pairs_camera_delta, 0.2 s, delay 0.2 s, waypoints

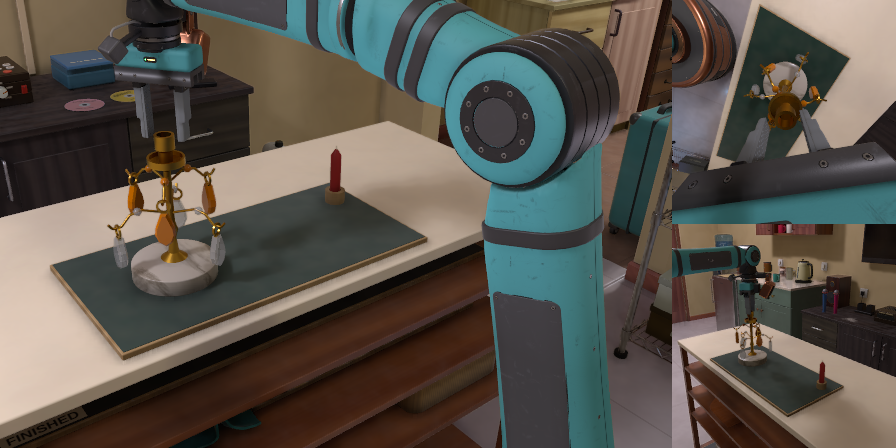R -242 -133 1019, -2 88 47, -97 -13 20, 44. Camera 615, 3 -88 -47

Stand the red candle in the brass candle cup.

position x=+55 y=-33 z=+49 rotation rx=+9.9 ry=-7.0 rz=-4.0 grip=-6
